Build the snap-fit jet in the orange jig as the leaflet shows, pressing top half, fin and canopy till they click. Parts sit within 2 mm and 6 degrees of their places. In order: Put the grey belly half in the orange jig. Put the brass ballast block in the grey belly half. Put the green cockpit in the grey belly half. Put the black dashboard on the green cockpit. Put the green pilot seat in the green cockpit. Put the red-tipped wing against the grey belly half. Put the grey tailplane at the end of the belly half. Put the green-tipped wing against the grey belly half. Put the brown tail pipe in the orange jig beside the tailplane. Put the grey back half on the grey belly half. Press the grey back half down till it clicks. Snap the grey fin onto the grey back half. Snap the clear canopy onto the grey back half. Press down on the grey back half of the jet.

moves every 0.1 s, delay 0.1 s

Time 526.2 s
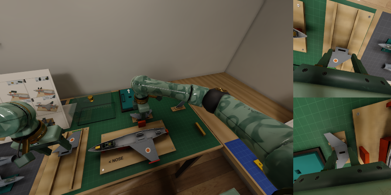C543 R495620338500600500527500404035e564567316 L413610290500600500404500473060e368537236

hold
R500499499500500500496
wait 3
R500495500 L500503500
R501488500 L500507500
R503478500500503500500 L500513499499500500500
R505473499500508500500 L500517499
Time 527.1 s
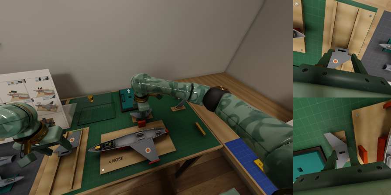C543 R495617338500600501527501404035e564566317 L413612290500600500404500473060e368537236

R511475499500517500500 L500518499
R517480498499525500500 L501515499
R522486497499530500500 L501509499
R524490497499532500500 L500504500500500501484
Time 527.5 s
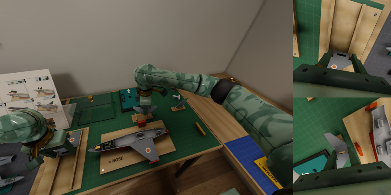C543 R500607338500600500500500400035e569558319 L413619290500600499404500473060e369540238

R525492497499532500500 L500501500
R525493498500532500500 L500500500
R526495498500532500500
R526496498499532500500
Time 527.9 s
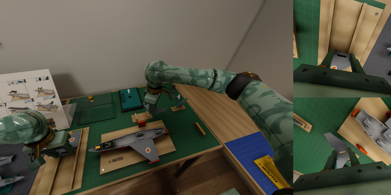C543 R510604337500600501455501411035e579552318 L413620290499600499404499473049e369541238

R526497497499532500500
R525497498499531500500e523495492
R523498498499527500500
R520499498500521500500
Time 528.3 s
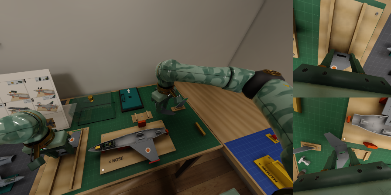C543 R521603336499600500420500440035e589548315 L413619290499600499404499473049e369541238

R517499498500515499500
R514499498500509499500
R508499499500504500500
hold
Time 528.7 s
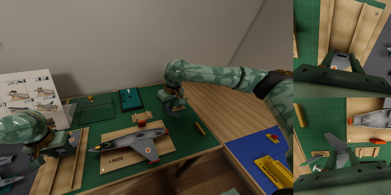C543 R527603335500600500410500456035e595547312 L413619290499600499404499473049e369541238

hold
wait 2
L500496499
L500490499
L501480500
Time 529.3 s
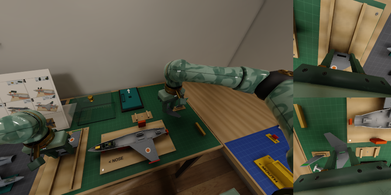C543 R528603335500600500410500456035e596547311 L413619290499600499404499473049e369541238

L505472501
L517469503
L531471506
R501500500 L543477509
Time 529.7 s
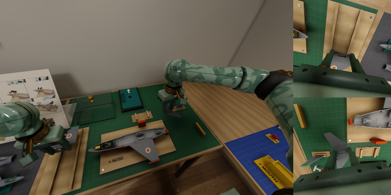C543 R528603335500600500410500456035e596547311 L416609290499600499404499473049e369536239

L549483511
L551488511500500499500
L551491511
L552493511
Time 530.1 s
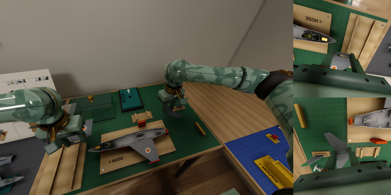C543 R528603335500600500410500456035e596547311 L435601295499600499404499473049e378529254

L553495511
L553496511
L552497511
L552499511
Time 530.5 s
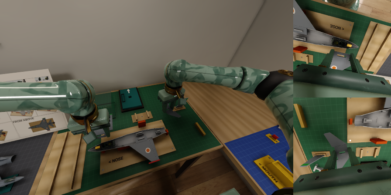C543 R528603335500600500410500456035e596547311 L457599299499600499404499473049e394525270

L552500511
L551503511
L549506511
L540511509
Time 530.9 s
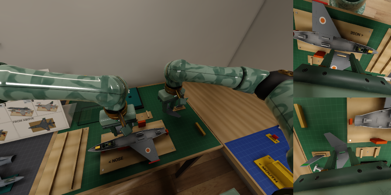C543 R528603335500600500410500456035e596547311 L478599304499600499404499473049e413525281

L530515507501500499500
L516514504
L506511502
L500506501
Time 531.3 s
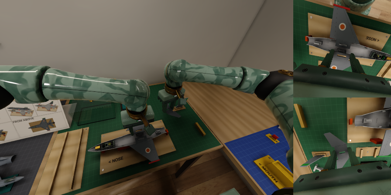C543 R528603335500600500410500456035e596547311 L492605307499600500404499473049e426529286

L499503500
hold
hold
hold
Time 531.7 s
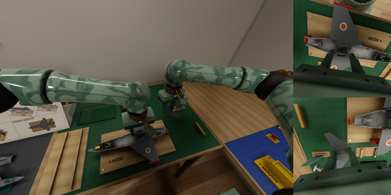C543 R528603335500600500410500456035e596547311 L492606307500600500404500473049e426530286

hold
L500501499
L500503499500499500500
L500504499
L500504499
L500505499
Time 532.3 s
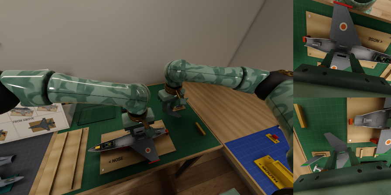C543 R528603335500600500410500456035e596547311 L492608307500600500404500472049e426531286

L500505499
L500505499
L500504499
L500503500
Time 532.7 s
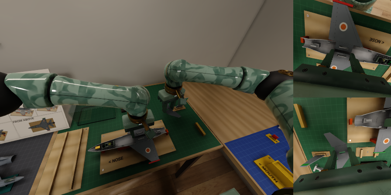C543 R528603335500600500410500456035e596547311 L492610307500600500404500472049e426532286

hold
hold
hold
L500500500
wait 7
L500500499500500500510
L500500499500500500508
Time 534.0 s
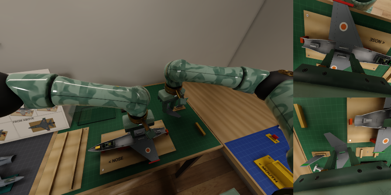C543 R528603335500600500410500456035e596547311 L492610307499600500404499472049e427532287

hold
L500499500
L500498500
L500495500
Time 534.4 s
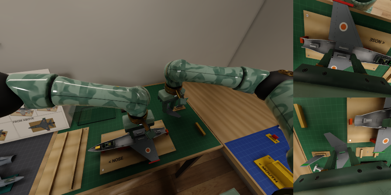C543 R528603335500600500410500456035e596547311 L492610307499600500404499472057e427532287

L498491499500500500507
L494484498500501500500
R499499498 L487480498500503500500
R497499494 L474483498500509500500
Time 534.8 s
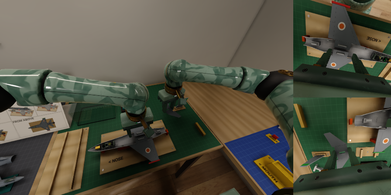C543 R528603335500600500410500456035e596547311 L490606307500600500404500473064e425530286

R494499488500501500500 L461488497500515500500
R489498480500503500500 L451492496500522500500
R484498471500506500500 L447495495501526500500
R479499461500508500500 L445497495501527500500
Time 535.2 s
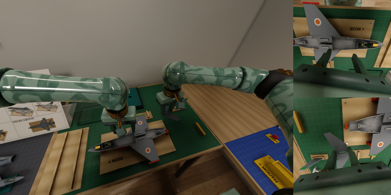C543 R524603329500600501409500459035e595546312 L473601306500600500400500497064e411528281

R477501457499509500500 L445499495500527501500
R479504460499508500500 L444500495500528501500
R484507469499506500500 L446500495500527501500
R491509481500504500500 L445501495500527501500
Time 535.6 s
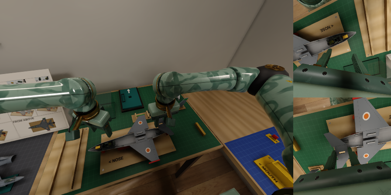C543 R515604312500600500404500471035e587545315 L448601304500600500409500540064e387534265

R496509491 L445502495500527501500
R499506497 L445502495500528501500
L446502496500527501500
R500500500 L448503496500526501500
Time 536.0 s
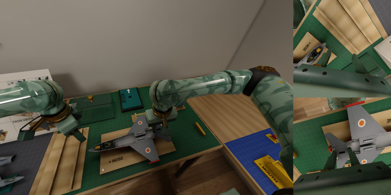C543 R514607310500600500404500473035e586546316 L425602302501600500431500572064e375539250

R500500500 L451503496500524501500
L460502496500517501500
L470501497500510501500
L476501498500506501500
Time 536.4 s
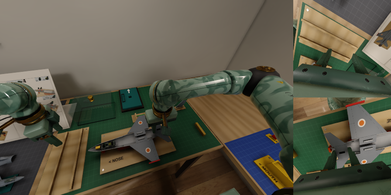C543 R514607310500600500404500472035e586547316 L409603300500600500451500587064e370541241

L480501498500505500500
L488500499
hold
hold
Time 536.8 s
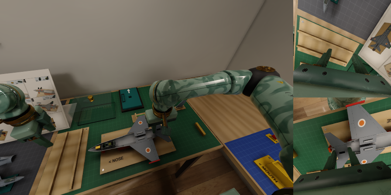C543 R514607310500600500404500472035e586547316 L402603300501600500456501590064e368542236

hold
hold
R500501499500500499500
R501502499
R501503500500500499500
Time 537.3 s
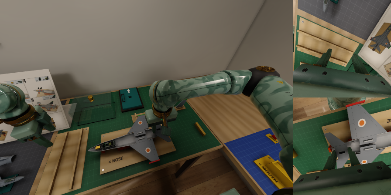C543 R514607310500600500404501472035e585547316 L402603300500600499456501590064e368542236

R501504500500500499500
R501505499
R500505499
R500504500
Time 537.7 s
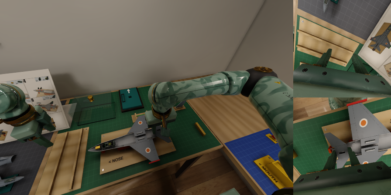C543 R514609310502600500404502472035e585548316 L402603300500600499456501590064e368542236

R500503500
R500502500
R500502499
hold
